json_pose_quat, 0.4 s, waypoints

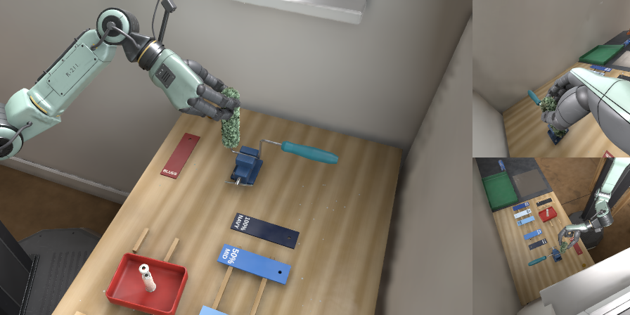R 627 61 231, 76 16 -63, 21 -98 0, 28, tips 21 32 149, 31 79 150, 9 80 149, -14 51 68. Base. Camera 611 -632 859, 3 64 -76, 100 -6 -1
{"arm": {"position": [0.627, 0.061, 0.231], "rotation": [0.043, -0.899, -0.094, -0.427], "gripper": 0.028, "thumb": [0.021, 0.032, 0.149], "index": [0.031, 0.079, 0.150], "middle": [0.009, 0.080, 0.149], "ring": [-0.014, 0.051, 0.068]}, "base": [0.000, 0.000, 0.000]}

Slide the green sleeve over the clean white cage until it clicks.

{"arm": {"position": [0.627, 0.061, 0.232], "rotation": [0.045, -0.897, -0.097, -0.429], "gripper": 0.033, "thumb": [0.021, 0.029, 0.149], "index": [0.031, 0.082, 0.150], "middle": [0.008, 0.082, 0.150]}}
